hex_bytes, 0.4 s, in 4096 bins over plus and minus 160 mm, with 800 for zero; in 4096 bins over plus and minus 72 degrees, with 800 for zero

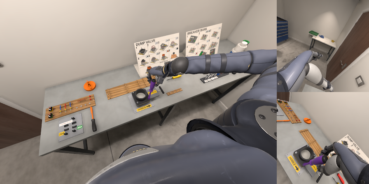R 91 504 392, 0 100 0, -69 0 72, 28, tips 15 24 125, 24 66 126, 6 67 126, -10 40 66, -21 40 60. L -506 151 99, -65 54 53, 63 0 78, 96, tips 15 12 123, 21 -106 124, 4 -106 125, -13 -107 122, -28 -104 102. Base. Head -22 57. Camera 1614, 0 84 54, 100 0 0

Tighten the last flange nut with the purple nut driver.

800800800800800800E497FE7F47F37FE8147F48007C47F7800800800800800800800800800800800800000800800800800800800800800800800800800800800800800800800800800
